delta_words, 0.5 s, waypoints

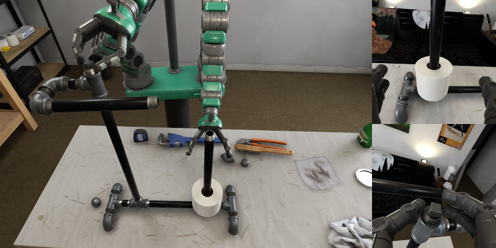R -214 255 469, -38 34 -86, -89 -39 23, 24, tips 0 -21 145, 12 19 146, -12 20 147. L 59 702 569, -9 38 -92, -100 0 10, 126, tips 0 75 146, 12 -74 147, -12 -74 147. Camera 925, -3 70 72, 100 4 0

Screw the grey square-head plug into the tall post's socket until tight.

R left 3 away 2 ccw 36 open 1t500500500i500500499m500500500 L right 0 tipaway 0t500500500i500501500m500500500
